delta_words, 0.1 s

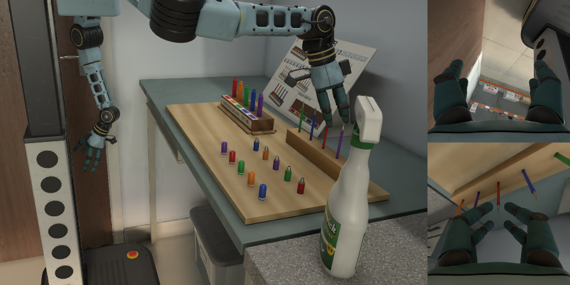R 299 271 809, 37 93 -5, 13 0 99, 17, tips 19 -17 131, 19 17 131, -19 17 131, -19 -17 131. L -499 680 1343, -51 86 -8, 55 25 -79, 112, tips 19 66 131, 19 -66 131, -19 -66 131, -19 66 131. Base. Camera 1323, 2 40 92, 100 -5 0

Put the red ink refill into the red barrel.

R down 8 tipaway 0 open 1t500500500i500500500m500501500r500500500 L right 0r500500500 B500500500
